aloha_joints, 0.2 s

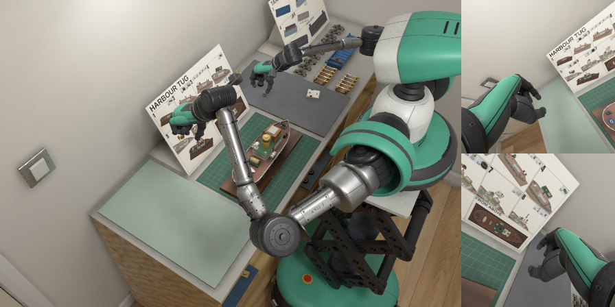R joints 67 48 -70 110 40 -77 62, 535 -147 134, 2 0 -100, 100 -3 2, 26, tips 15 18 124, 15 75 125, 6 43 74, -10 40 66, -21 39 60. L joints 62 69 -22 110 72 -97 27, 473 354 365, -1 -1 -100, -100 0 1, 9, tips 15 -30 124, 15 -64 125, 6 -43 74, -10 -40 66, -22 -39 59. Torso joints 292. Base. Camera -7 900 1155, 35 -53 -77, -84 -55 0
[1.075, 1.211, -0.376, 1.921, 1.259, -1.686, 0.471, 0.09, 0.015, -0.030, 0.124, 0.015, -0.064, 0.125, 0.006, -0.043, 0.074, -0.010, -0.040, 0.066, -0.022, -0.039, 0.059, 1.173, 0.843, -1.214, 1.924, 0.697, -1.336, 1.079, 0.27, 0.015, 0.018, 0.124, 0.015, 0.075, 0.125, 0.006, 0.043, 0.074, -0.010, 0.040, 0.066, -0.021, 0.039, 0.060, 0.292, 0.000, 0.000, 0.000]

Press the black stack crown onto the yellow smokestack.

[1.078, 1.209, -0.377, 1.920, 1.258, -1.689, 0.470, 0.10, 0.015, -0.029, 0.125, 0.015, -0.065, 0.125, 0.006, -0.043, 0.074, -0.010, -0.040, 0.065, -0.021, -0.039, 0.059, 1.162, 0.925, -1.215, 1.801, 0.763, -1.168, 0.942, 0.27, 0.015, 0.018, 0.124, 0.015, 0.076, 0.126, 0.006, 0.043, 0.074, -0.010, 0.041, 0.065, -0.021, 0.039, 0.060, 0.291, 0.000, 0.000, 0.000]
